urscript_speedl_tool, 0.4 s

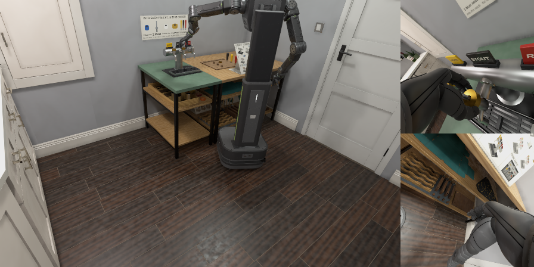R 758 792 2094, 19 98 -5, -23 10 97, 81, tips 13 -10 103, 18 89 104, 3 90 105, -11 90 102, -24 88 86. L -132 523 2278, 0 100 -1, 100 0 2, 32, tips 13 -16 105, 20 -61 106, 6 -61 106, -8 -33 55, -18 -33 50. Base. Camera 1515, 3 55 84, 100 -5 0

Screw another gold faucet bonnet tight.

speedl(in_tool([0.000, 0.000, 0.000, 0.00, 0.00, 0.00]), a=5) # right
rq_move(0) # right
set_thumb([0.000, 0.000, 0.000]) # right
set_index([0.000, 0.000, 0.000]) # right
set_middle([0.000, 0.000, 0.000]) # right
set_ring([0.000, 0.000, 0.000]) # right
set_little([0.000, 0.000, 0.000]) # right
speedl(in_tool([-0.001, 0.000, 0.000, 0.00, 0.00, 0.00]), a=5) # left
rq_move(210) # left
set_thumb([0.006, -0.050, -0.015]) # left
set_index([-0.002, 0.018, -0.005]) # left
set_middle([-0.003, 0.019, -0.008]) # left
set_ring([0.000, 0.000, -0.003]) # left
set_little([0.000, 0.000, -0.005]) # left
set_base([0.000, 0.000, 0.000])
